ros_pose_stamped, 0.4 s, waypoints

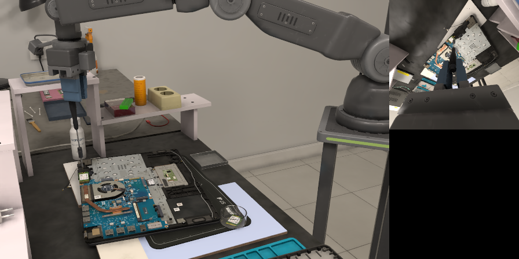R 595 190 223, 0 0 -100, 8 -100 0, 13. Camera 42 901 477, 34 -87 -36, -93 -36 0
pose: {position: {x: 0.5945, y: 0.1898, z: 0.2225}, orientation: {x: -0.999, y: -0.039, z: 0.000, w: 0.001}}
gripper: {position: 0.0126}

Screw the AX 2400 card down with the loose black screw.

pose: {position: {x: 0.5945, y: 0.1898, z: 0.2189}, orientation: {x: -0.999, y: -0.039, z: -0.001, w: 0.001}}
gripper: {position: 0.0067}
